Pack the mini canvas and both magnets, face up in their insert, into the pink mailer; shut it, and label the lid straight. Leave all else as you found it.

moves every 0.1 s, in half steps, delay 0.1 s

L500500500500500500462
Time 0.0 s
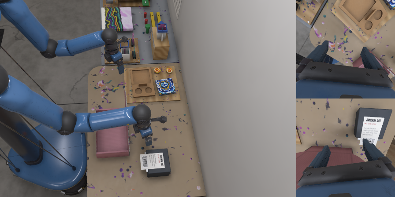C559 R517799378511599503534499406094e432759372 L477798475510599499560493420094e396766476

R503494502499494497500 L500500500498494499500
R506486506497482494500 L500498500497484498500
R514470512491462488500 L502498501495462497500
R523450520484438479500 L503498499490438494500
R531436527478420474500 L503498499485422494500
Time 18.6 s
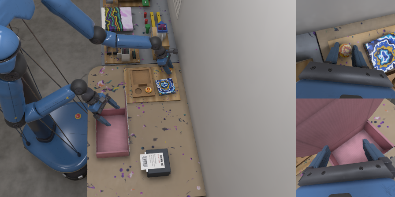C559 R478804403565572474463500407094e369787390 L558836501548586485469500405038e450773508

L489460491
L477448480
L455452461
L436464443502506501500
L430478437500518500500
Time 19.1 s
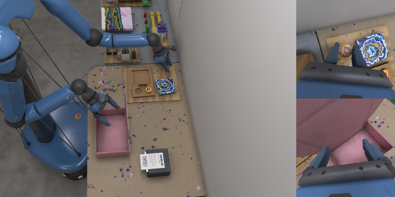C559 R478804403565572474463500407094e369787390 L548823493548586484468501405038e441779505

L432488438499530502500
L437496441499542502500
L439500445500550500500
L439502445500554500500
L438502447499554502500
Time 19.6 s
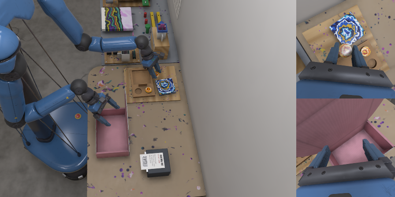C559 R478804403565572474463500407094e369787390 L530822477538587467433501425038e429784503

L440500448499554502500
L440500448500554500500
L439504449500550500500
L443512454499542502500
L458522465499528502500
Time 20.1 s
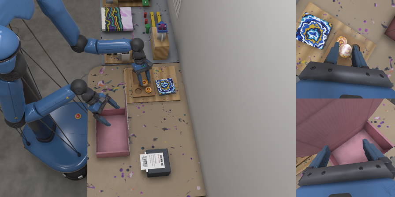C559 R478804403565572474463500407094e369787390 L515823464520587454408501461038e425785502

L472530477499516502500
L485526489
L495518497500502500500
L498508499
L500502500
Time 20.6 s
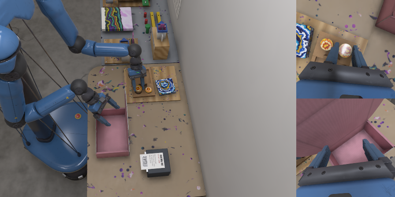C559 R478804403565572474463500407094e369787390 L509829460514587452404500472038e423786502

hold
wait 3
L500502500
L500506500
L500512500
L500518500
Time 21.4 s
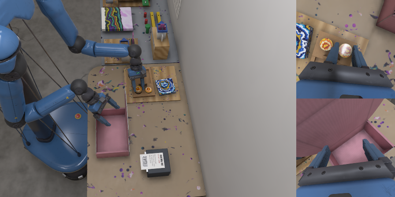C559 R478804403565572474463500407094e369787390 L510830460514587452404500472038e423786502

L500518500
L500516500
L500512500
L500506500500500500510
L500502500500500500508
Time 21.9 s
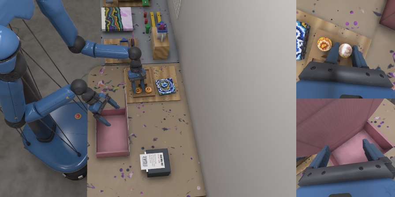C559 R478804403565572474463500407094e369787390 L510834460514587452404500472038e423786502

hold
hold
hold
hold
hold
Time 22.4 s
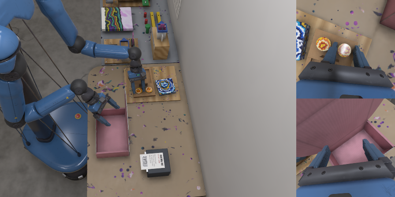C559 R478804403565572474463500407094e369787390 L510834460514587452404500472046e423786502

hold
R501502514500500500460 L500492500
R503504531501502503460 L500480500
R507506561502504504460 L509462505
R510510588503504506500 L520450514
R510512604503504506500 L543450526500496500500
